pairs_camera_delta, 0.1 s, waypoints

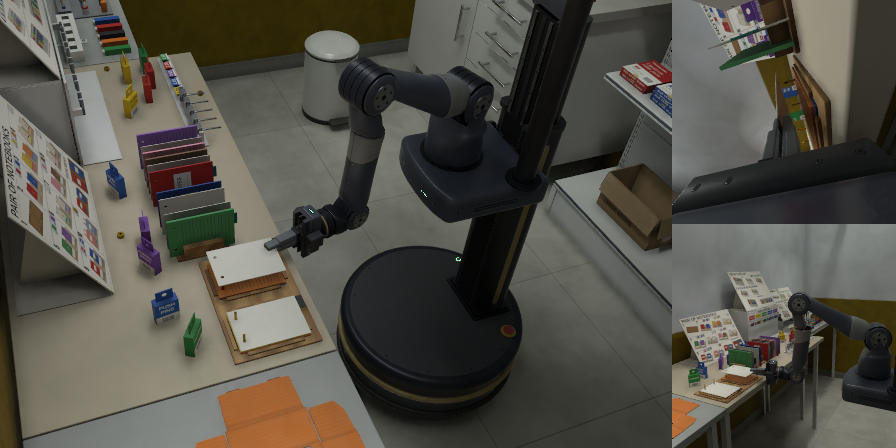R -144 51 1596, -80 37 -48, -7 73 68, 1. Base. Camera 1182, 7 -73 -68

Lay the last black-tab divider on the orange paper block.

position x=-2 y=+10 z=+8 rotation rx=+0.5 ry=+1.4 rz=-1.5 grip=-1 | base forward=+0 left=+0 turn_left=+0.0
